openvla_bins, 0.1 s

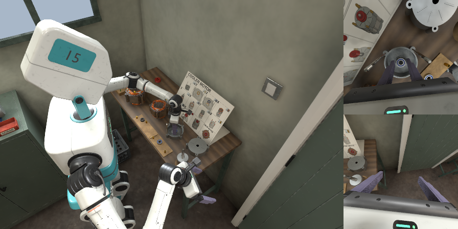R 143 304 903, 58 40 71, 32 69 -64, 128. L 22 101 1379, -1 68 73, -16 72 -67, 42. Camera 1891, 0 -68 -73

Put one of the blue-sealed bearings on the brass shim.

128 128 128 128 128 128 255 128 127 127 128 128 128 85
